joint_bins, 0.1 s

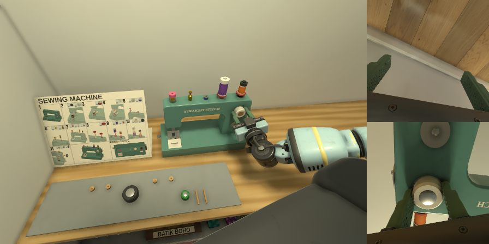R joints 87 72 -110 113 -41 -69 107, 537 -440 965, 97 -25 1, 24 91 -34, 42. L joints 3 7 0 34 2 -16 90, 46 355 372, 3 12 -99, -100 1 -3, 110. Torso joints 465. Base. Head -22 43. Camera 153 -31 1388, 68 -27 -68, -38 -93 0

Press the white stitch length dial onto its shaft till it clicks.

128 128 128 128 128 128 128 80 128 128 128 128 128 128 128 255 128 128 128 128 128 128
